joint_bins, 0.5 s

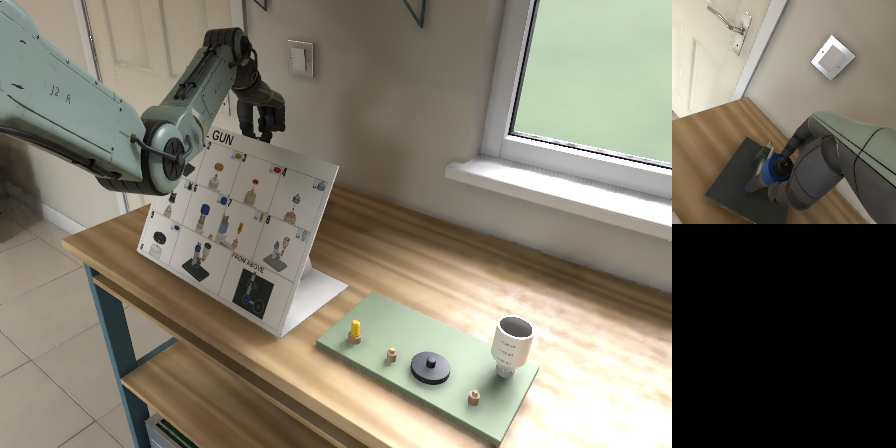R joints -34 44 67 -8 -74 12, 719 429 179, 1 1 -100, 93 38 1, 26, tips 18 24 149, 20 85 150, 8 54 83, -13 51 74. Torso joints 692. Camera 85 -442 565, 62 61 -49, 71 -71 2

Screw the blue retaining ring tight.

128 128 128 128 128 128 54 110 128 129 143 129 129 128 128 128 128 128 128 128
